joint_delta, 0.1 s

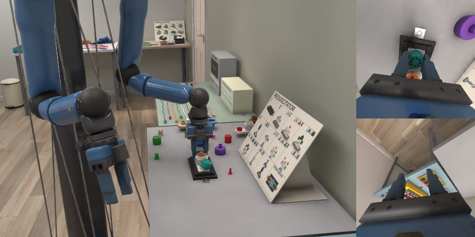R joints 15 -13 122 0 -89 -26, 412 -307 179, 34 -9 -94, -17 97 -15, 52. L joints 5 -20 105 0 -85 -55, 302 235 41, 1 1 -100, 77 64 1, 34. Torso joints 817. Base. Camera 963 -831 623, -55 77 -33, 82 57 -3

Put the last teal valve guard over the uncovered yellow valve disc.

R494506498496494505500 L502508458501529497466 T498 B500500500
